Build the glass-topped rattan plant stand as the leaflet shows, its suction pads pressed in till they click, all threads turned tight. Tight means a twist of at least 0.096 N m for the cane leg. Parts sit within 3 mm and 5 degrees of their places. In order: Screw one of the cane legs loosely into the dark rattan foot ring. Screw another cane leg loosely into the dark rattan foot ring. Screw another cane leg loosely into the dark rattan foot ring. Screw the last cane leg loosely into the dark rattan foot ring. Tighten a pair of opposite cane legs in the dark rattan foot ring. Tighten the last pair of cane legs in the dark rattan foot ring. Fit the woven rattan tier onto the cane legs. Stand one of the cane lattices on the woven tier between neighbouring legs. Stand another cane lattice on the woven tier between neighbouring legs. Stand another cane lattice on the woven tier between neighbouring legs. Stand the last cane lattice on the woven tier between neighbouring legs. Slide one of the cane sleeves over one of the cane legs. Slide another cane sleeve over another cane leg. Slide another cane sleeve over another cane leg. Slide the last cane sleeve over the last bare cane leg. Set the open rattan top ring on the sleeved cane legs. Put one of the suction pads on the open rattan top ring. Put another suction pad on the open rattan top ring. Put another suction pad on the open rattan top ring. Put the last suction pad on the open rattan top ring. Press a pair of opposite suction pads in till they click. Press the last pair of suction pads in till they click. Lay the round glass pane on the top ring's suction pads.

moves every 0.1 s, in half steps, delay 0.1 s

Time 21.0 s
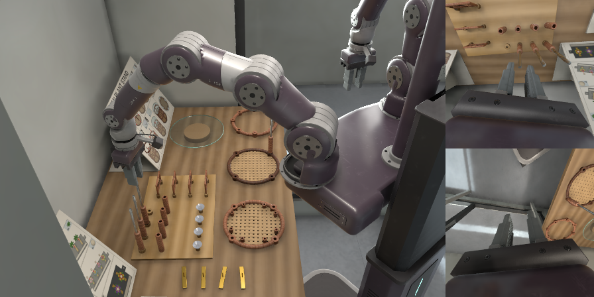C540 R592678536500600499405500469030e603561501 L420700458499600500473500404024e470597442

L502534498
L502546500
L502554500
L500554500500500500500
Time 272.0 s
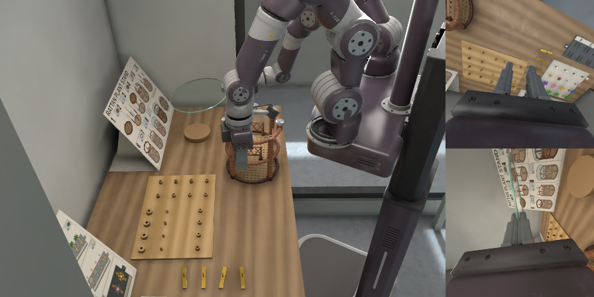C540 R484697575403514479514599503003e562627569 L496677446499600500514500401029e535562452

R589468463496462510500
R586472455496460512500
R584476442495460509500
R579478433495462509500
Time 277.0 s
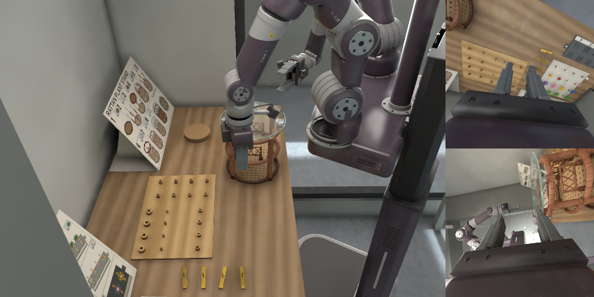C540 R535685559439500421500600500060e582621583 L496677446499600500514500401029e535562452

hold
hold
hold
hold
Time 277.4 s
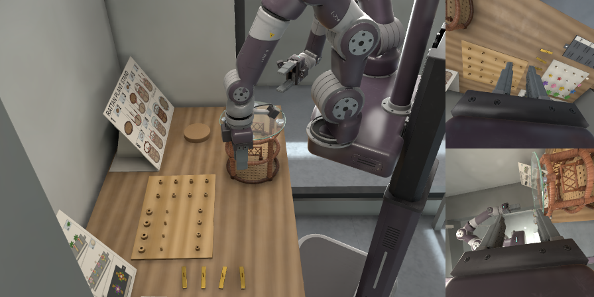C540 R535684559440500420500600499060e582621583 L496677446499600500514500401029e535562452

hold
hold
hold
hold
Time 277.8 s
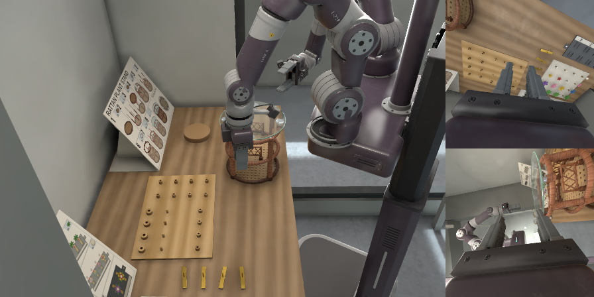C540 R535684559440499420500600499060e582621583 L496677446499600500514500401029e535562452

done
